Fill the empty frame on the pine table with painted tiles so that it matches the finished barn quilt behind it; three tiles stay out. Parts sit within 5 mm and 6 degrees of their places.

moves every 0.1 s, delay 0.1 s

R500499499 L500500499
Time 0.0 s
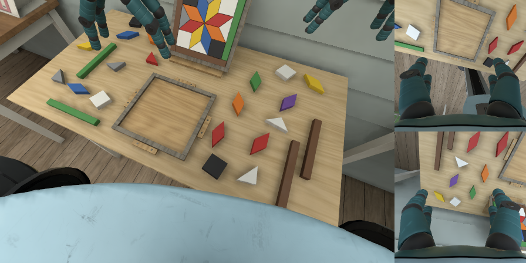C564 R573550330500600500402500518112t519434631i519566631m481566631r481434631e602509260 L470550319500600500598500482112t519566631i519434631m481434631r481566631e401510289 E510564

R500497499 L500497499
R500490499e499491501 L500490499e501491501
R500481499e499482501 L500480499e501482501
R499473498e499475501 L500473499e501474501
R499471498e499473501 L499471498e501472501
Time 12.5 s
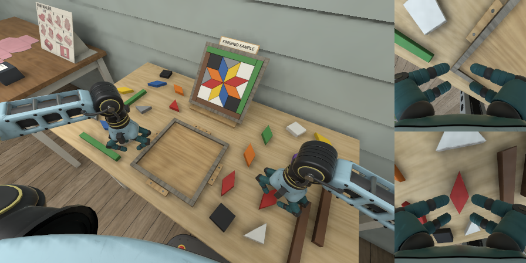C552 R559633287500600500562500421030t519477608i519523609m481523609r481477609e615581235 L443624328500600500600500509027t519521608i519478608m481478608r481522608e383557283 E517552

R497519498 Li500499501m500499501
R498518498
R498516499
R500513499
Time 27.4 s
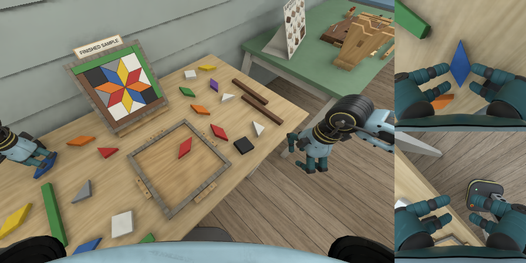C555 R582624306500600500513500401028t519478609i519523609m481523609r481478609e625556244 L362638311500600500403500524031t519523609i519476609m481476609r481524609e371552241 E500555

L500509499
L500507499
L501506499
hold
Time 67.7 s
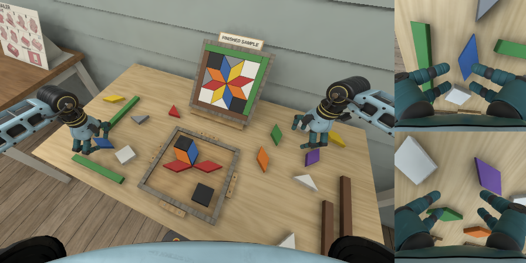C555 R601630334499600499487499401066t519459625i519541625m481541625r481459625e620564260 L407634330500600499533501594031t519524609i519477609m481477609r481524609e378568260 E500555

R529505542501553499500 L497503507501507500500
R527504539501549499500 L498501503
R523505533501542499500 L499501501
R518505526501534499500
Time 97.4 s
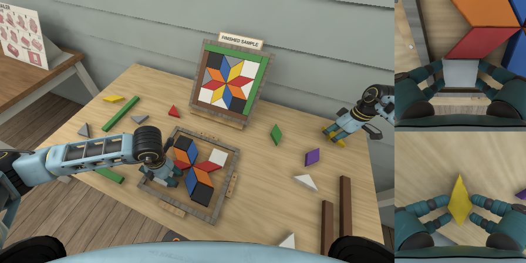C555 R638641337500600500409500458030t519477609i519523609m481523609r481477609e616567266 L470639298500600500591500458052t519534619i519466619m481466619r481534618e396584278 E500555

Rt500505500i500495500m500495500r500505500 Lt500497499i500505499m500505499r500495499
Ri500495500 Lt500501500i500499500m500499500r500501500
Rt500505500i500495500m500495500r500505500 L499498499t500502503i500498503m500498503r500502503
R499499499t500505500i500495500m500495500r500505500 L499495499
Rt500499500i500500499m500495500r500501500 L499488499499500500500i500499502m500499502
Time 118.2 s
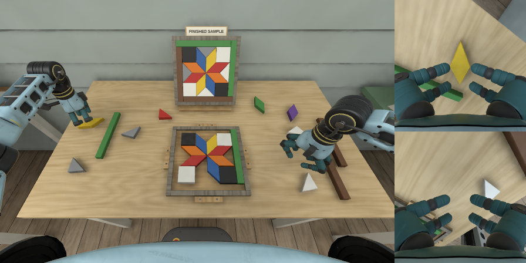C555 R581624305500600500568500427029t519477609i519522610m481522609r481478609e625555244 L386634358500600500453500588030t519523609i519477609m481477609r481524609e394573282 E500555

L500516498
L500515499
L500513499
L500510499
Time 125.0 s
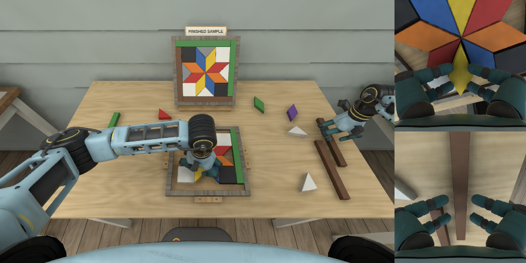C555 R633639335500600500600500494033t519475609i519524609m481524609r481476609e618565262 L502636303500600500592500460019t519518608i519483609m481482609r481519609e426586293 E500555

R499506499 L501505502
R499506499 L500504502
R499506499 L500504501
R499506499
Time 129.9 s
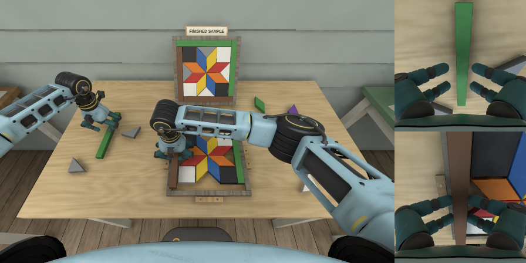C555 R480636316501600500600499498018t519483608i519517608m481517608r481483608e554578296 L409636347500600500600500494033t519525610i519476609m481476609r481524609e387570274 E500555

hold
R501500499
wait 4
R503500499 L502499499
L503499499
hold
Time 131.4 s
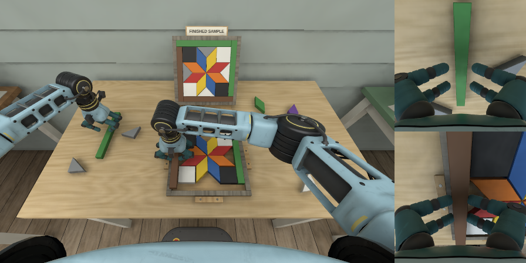C555 R481636316501600500600499498018t519483608i519517608m481517608r481483608e555578296 L410636347500600500600500494033t519525610i519476609m481476609r481524609e387571274 E500555

R501503501 L502504498
R501504500 L503504499
R502504499 L503504499
R503504499 L502504499
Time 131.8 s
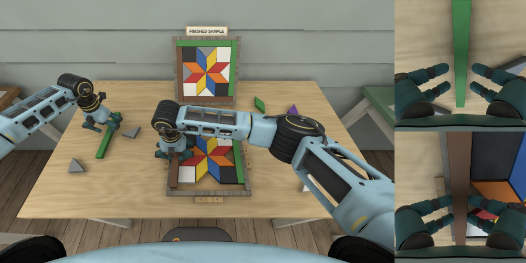C555 R481637316501600500600499498018t519483608i519517608m481517608r481483608e554579296 L410638347500600500600500494033t519525610i519476609m481476609r481524609e387571274 E500555

R505503499500499500500 L502505498
R505503499 L501505498
R504504499 L501506499
R503505499 L501506499
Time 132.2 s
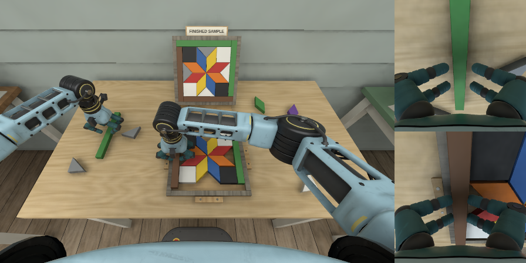C555 R482639316501600500600499499018t519483608i519517608m481517608r481483608e555579296 L410639347500600500600500494033t519525610i519476609m481476609r481524609e388572274 E500555

R501504499 L501506499
L501506499
L501506499
L501505499
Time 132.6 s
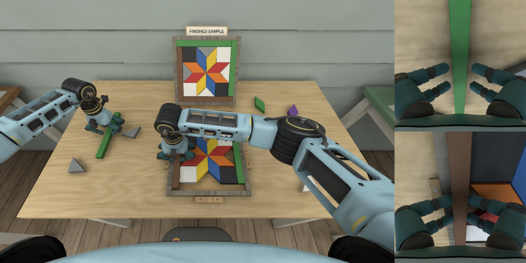C555 R482640316501600500600499499018t519483608i519517608m481517608r481483608e555580296 L410642347500600500600500494033t519525610i519476609m481476609r481524609e388573275 E500555

hold
hold
hold
Rt500503499i500494497m500493495r500508495
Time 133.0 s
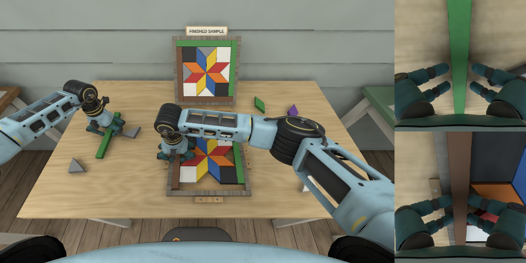C555 R482640316501600500600499499018t519483608i519517608m481517608r481483608e555580296 L410643347500600500600500494033t519525610i519476609m481476609r481524609e388573275 E500555

hold
Ri500495497m500494496r500506496 Lt500496500i500505500m500504500r500495500
R501500499500500501500t500501499i500498499m500498499r500502499 Lm500505500
Rt500499500i500501500m500501500r500499500 Lt500495500i500505500m500505500r500495500
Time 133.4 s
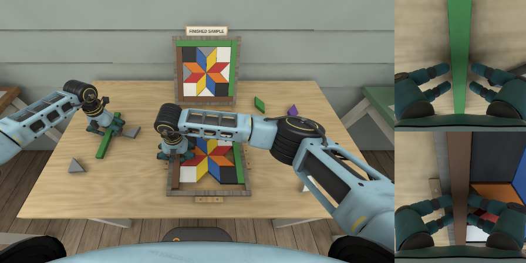C555 R482640316501600500600499499019t519482608i519518608m481517608r481482608e555580296 L410643347500600500600500494027t519522610i519479609m481478609r481521609e388573275 E500555

R501498499t500497500i500503500m500503500r500497500 Lt500495500i500505500m500505500r500495500
R501496499500500501500 Lt500495500i500505500m500505500r500495500
R501491499 Lt500499500i500501500m500503500r500499500
R502486499m500501500 Lt500498498i500503498m500503498r500497498
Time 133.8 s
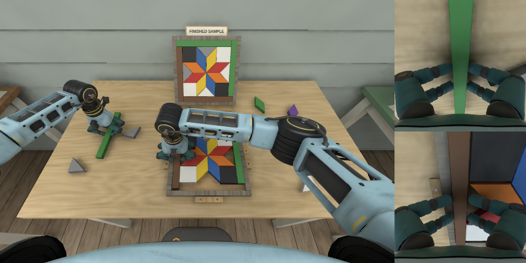C555 R482639316500600500600500499025t519479608i519520609m481520608r481480608e556579296 L410643347500600500600500494020t519518610i519482610m481482610r481518610e388573275 E500555

R506482499500503500500i500501500 L501497499t500496496i500506495m500506495r500494495
R512481499500508500500m500501501r500499501 L501493499t500494496i500509494m500509494r500491494
R523482498500515500500 L501486499i500508495m500508495r500492495
R534484498500522500500 L502482499500501500500
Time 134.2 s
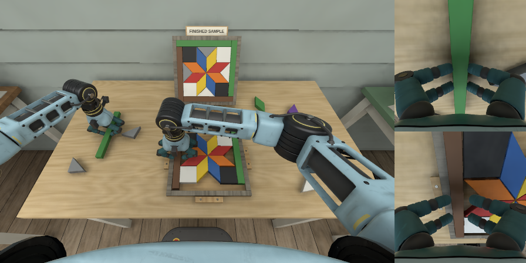C555 R485633316499600500600501492026t519479608i519521609m481521609r481479609e560578297 L410641347500600500600500494018t519517608i519483608m481483609r481517608e388572274 E500555

R548490497500530500500 L509479497500504500500
R558494496499537500500t500499501 L519479495500508500500
R567498495499543500500 L535482493500515500500
R573500495499547499500e562508476 L550487491500522500500
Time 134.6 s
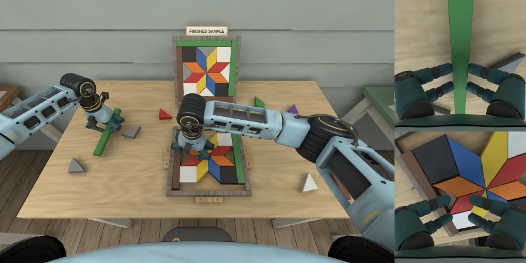C555 R501631315498600501590502456026t519479609i519521609m481521609r481479609e576579294 L415635346500600500599500487018t519517608i519483608m481483609r481517608e387571275 E500555

R577501495499549499500 L568493489500530500500
R579501495499551499500 L581497488500536500500
R580501495499551499500 L589498489500540500500
R580500495499552499500 L593498491500542500500
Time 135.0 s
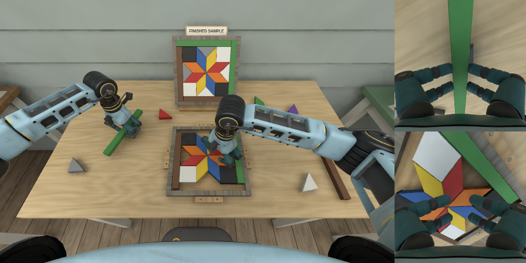C555 R525631314499600501554501416027t519478609i519521609m481521609r481479609e596580283 L438633343500600501588501452018t519517608i519483608m481483609r481517608e393573281 E500555

R581500495499552499500 L595499494500543500500
R582500495499553499500 L595499497499543499500
R584501494499554499500 L594499501500543499500
R585501494499556499500 L593499503500542499500
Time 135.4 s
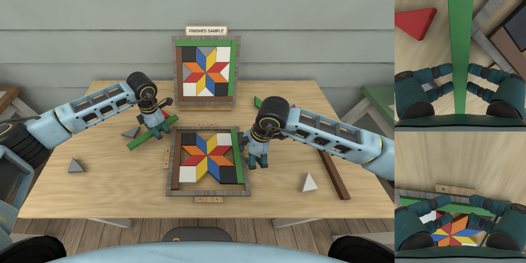C555 R551631312499600500498500400027t519478609i519521609m481521609r481479609e613574267 L468634341500600500556500417018t519517608i519483608m481483609r481517608e409575292 E500555

R586500494499556500500 L590499505501540500500
R587499494499557499500 L586500507501538500500
R587499494499557499500 L574501507501533499500
R586500494500557499500 L560501507501527499500
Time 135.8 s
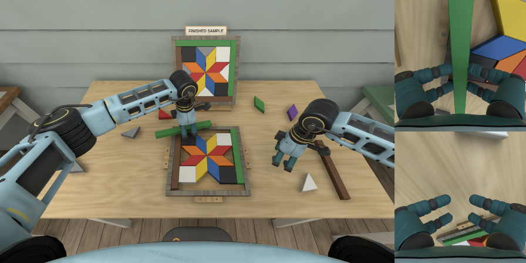C555 R578631310499600500439499421027t519478609i519521609m481521609r481479609e623563249 L496634343499600499516500401018t519517608i519483608m481483609r481517608e433574300 E500555

R586502495500556499500 L541501505501519499500
R585504495500555499500 L524501504501512499500
R577507495500551499500 L512501502501507499500
R567510495500544499500
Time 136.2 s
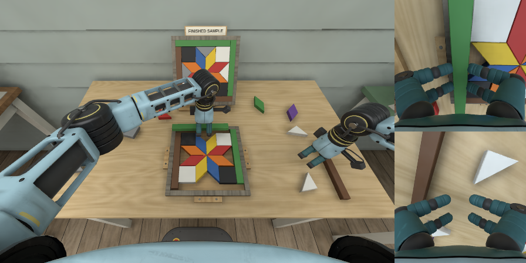C555 R605633309499600500404499471027t519478609i519521609m481521609r481479609e625553239 L507634345500600500498500400018t519517608i519483608m481483609r481517608e444573300 E500555

R549510496500533499500 L502500500
R533508497500522499500 L500500500
R518504497500512499500
R508502498
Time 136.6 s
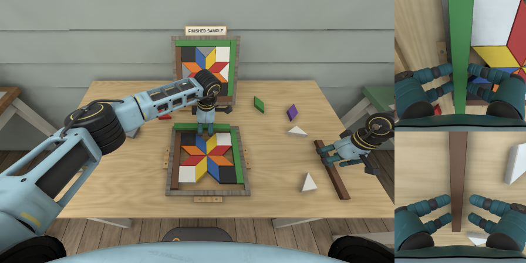C555 R619636308499600500400499501027t519478609i519521609m481521609r481479609e625551237 L507635345500600500497500400018t519517608i519483608m481483609r481517608e445573300 E500555

hold
R500500499500501500500
hold
hold
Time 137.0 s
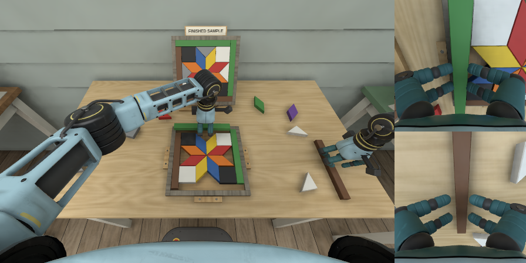C555 R620637307499600500400499503027t519478609i519521609m481521609r481479609e626551237 L507635345500600500497500400018t519517608i519483608m481483609r481517608e445573300 E500555

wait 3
R498499499 L498500499
R497498499 L497500499
hold
hold
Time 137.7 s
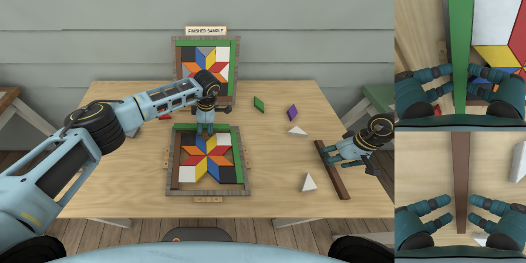C555 R619636307499600500400499503027t519478609i519521609m481521609r481479609e625551237 L507635345500600500497500400018t519517608i519483608m481483609r481517608e444573300 E500555

R499499499
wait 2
R499500499t500497500i500503501m500503500r500497500 Lt500496499m500508495
R499501499501500499500 L500501498
R499503499 L500504498
R499504499 L500506498
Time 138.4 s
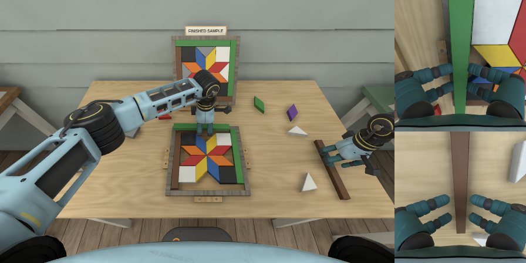C555 R619637308499600500400499503031t519476609i519523609m481523609r481477609e626551237 L507635345500600500497500400018t519517609i519483608m481483608r481517608e445573300 E500555

R498505499i500501500 L500507499
R499506499 L500506498
R499506499 L501504497500499500500
R499506499 L502502496
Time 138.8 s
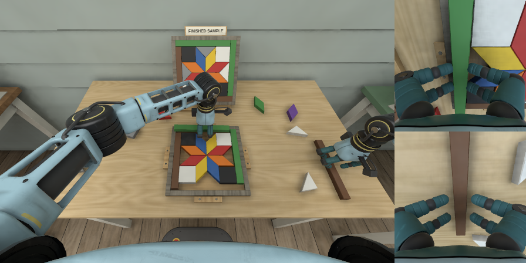C555 R619639308500600500400500503033t519476609i519524609m481524609r481476609e625552238 L507637345500600500497500400018t519517609i519483608m481483608r481517608e445574300 E500555

R499506499 L503501495
R499506499 L503501495
R499506499 L502501496500499500500
R499506499 L501503497
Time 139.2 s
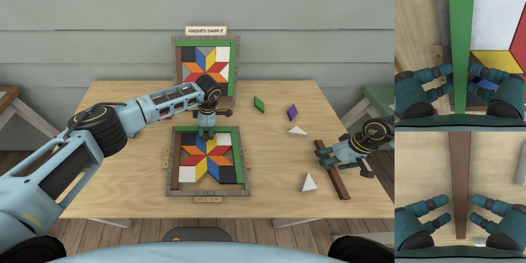C555 R619641308500600500400500503033t519476609i519524609m481524609r481476609e625553238 L508638344500600500497500400018t519517609i519483608m481483608r481517608e446574300 E500555

R499506499 L500504498t500496497
L499504499
L498502499
hold
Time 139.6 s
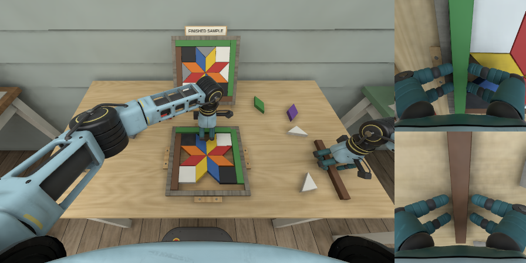C555 R619643308500600500400500503033t519476609i519524609m481524609r481476609e625554239 L509640343500600500498500400018t519517609i519483608m481483608r481517608e446575299 E500555

hold
hold
R499498498500500499500t500505500i500495500m500495500r500505500 Lt500497498i500505497m500505497r500495497
Lt500499499i500502499m500502499r500498499
Rt500505500i500495500m500495500r500505500 L499498499t500501500i500499500m500499500r500501500
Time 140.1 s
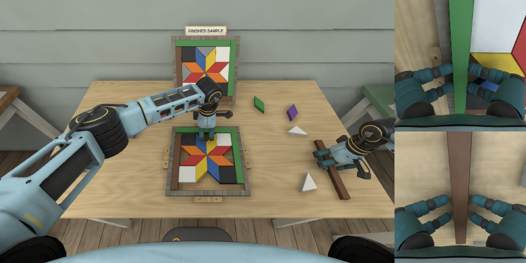C555 R619643307500600500400500503028t519478609i519522609m481522609r481478609e625553239 L509640343500600500498500400019t519517609i519483608m481483609r481517608e446575299 E500555

Rt500505500i500495500m500495500r500505500 L499496499t500503500i500497500m500497500r500503500
R499499499t500505500i500495500m500495500r500505500 L499490499t500502500r500502500
Rt500501499i500499499m500499499r500501499 L498485499
R499496499t500502497i500496497m500496497r500503497 L492482499500499500500
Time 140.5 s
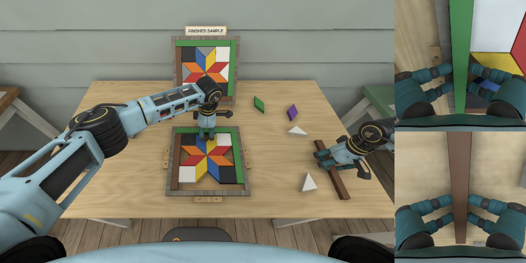C555 R619643307501600500400501503020t519482610i519518610m481518610r481482610e625553239 L509638343500600500498500400024t519520609i519480609m481480609r481520609e446574300 E500555

R499492499t500504496i500493495m500493495r500507495 L484481499500497500500
R499486499t500506496i500491494m500491494r500508494 L471483499500495500500
R497481499500499500500t500505497i500492495m500492495r500508495 L458485499500492500500
R490479497500496500500r500507496 L443490499500490500500e450502495
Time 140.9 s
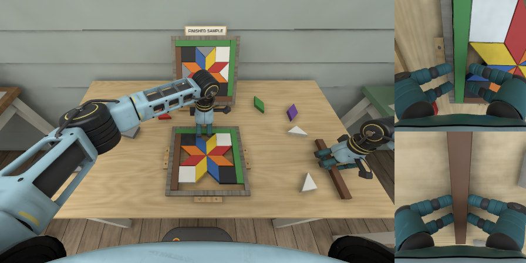C555 R619640307501600500400501503018t519483608i519517609m481517608r481483608e625552238 L503633344500600500502500400024t519520609i519480609m481480609r481520609e437572301 E500555

R481479496500493500500 L431494498499487500500e442504489
R466484492499486500500 L422498498499485500500
R452490489499480500500 L417500498499484500500
R436495486499474500500 L414501498499484500500
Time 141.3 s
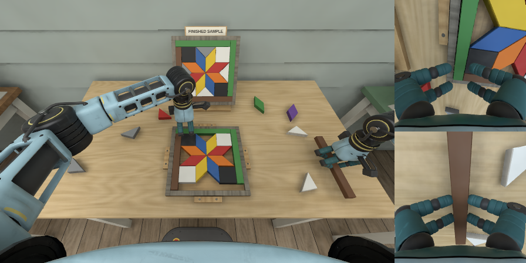C555 R613635306501600500400501493018t519483608i519517609m481517608r481483608e626550236 L482631344501600501516500401024t519520609i519480608m481480609r481520609e417574297 E500555

R424498484500469500500 L414501498499484500500
R416499483500466501500 L414503499500484501500
R414499482500465501500 L415505499500484501500
R413499481499464501500e492535532 L423508498500485501500
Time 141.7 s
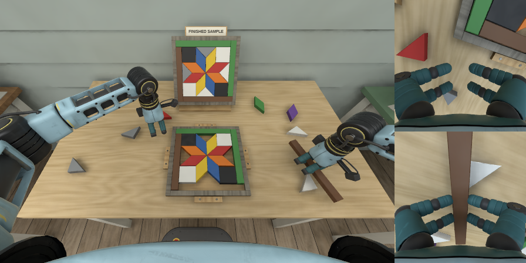C555 R589634302501600500408501460018t519483608i519517609m481517608r481483608e626555241 L455632344501600501533500406024t519520609i519480608m481480609r481520609e400572287 E500555

R414499481500464500500 L434510498499488500500
R415499482500465500500 L452509498499491500500
R418500483500466501500 L469507499500494501500
R423500484500468501500 L483504499
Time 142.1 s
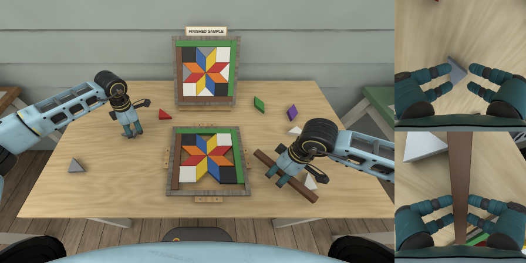C555 R562634297501600500431501428018t519483608i519517609m481517608r481483608e621569254 L435634344501600500545500411024t519520609i519480608m481480609r481520609e392571281 E500555

R427500484500470501500 L492502499
R431499484500471500500
R433499485500472501500
R435500485500473500500 L499500499
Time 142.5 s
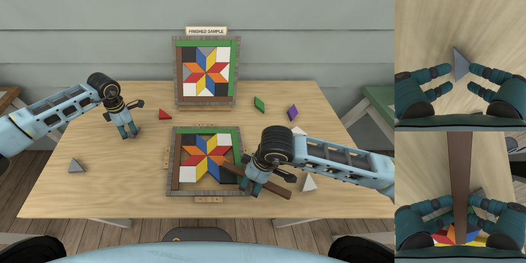C555 R538634292501600500459501409018t519483608i519517609m481517608r481483608e608583269 L432635344500600500547500412024t519520609i519480608m481480609r481520609e391571280 E500555

R437502486500474501500e446522538
R443502487500477501500 L500500499
R451502489500480501500
R465502491500485501500
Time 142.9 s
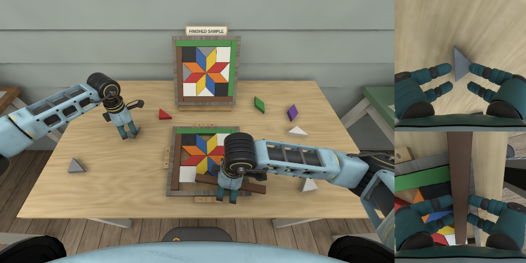C555 R518635288501600500486500401018t519483608i519517609m481517608r481483608e591589280 L432635344500600500547500412024t519520609i519480608m481480609r481520609e391571280 E500555

R477501494500490500500
R488501496
R494500498500497501500
hold
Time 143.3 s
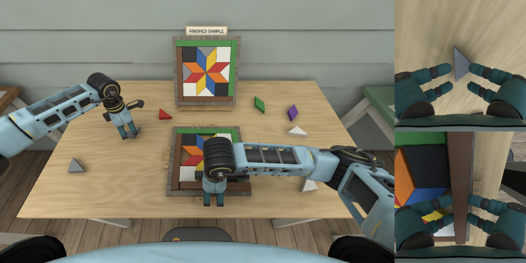C555 R511635287501600500497500400018t519483608i519517609m481517608r481483608e585590283 L432635344500600500547500412024t519520609i519480608m481480609r481520609e391571280 E500555

R500500499
hold
hold
Rt500504498
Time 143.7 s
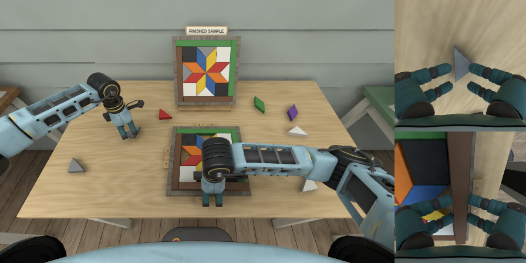C555 R510636287500600500498500400018t519483608i519517609m481517608r481483608e586591282 L432635344500600500547500412024t519520609i519480608m481480609r481520609e391571280 E500555

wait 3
R501500499
R502500499 L502499499
hold
R502500499
hold
